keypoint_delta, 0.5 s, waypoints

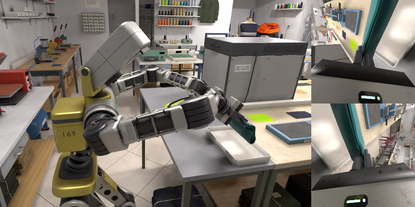R 394 419 843, 80 58 18, 56 -82 13, 8. L 363 419 983, 80 58 18, -56 82 -13, 8. Base. Camera 1457, 1 38 93, 100 -2 0

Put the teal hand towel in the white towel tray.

R559557511505492502499499501 L558557510506492502500499501 B500500500
